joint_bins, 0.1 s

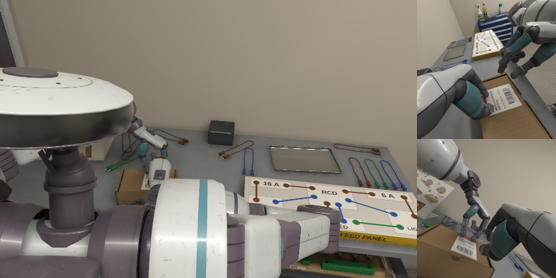R joints 72 43 -84 135 -28 -90 89, 625 -52 992, 71 4 -70, 70 -6 71, 17, tips 21 32 153, 23 84 155, 9 55 93. L joints 92 28 -72 79 105 -76 -36, 716 -12 950, -31 1 -95, -6 100 3, 9, tips 23 -36 153, 24 -78 154, 9 -54 92. Torso joints 482. Base. Camera -283 -206 1711, 85 -1 -53, 1 -100 3

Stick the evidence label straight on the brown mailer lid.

128 137 123 132 119 136 131 63 128 127 127 128 129 128 128 128 128 130 129 129 130 129 127 130 37 127 129 128 128 128 128 128 128 128 127 128 128 128
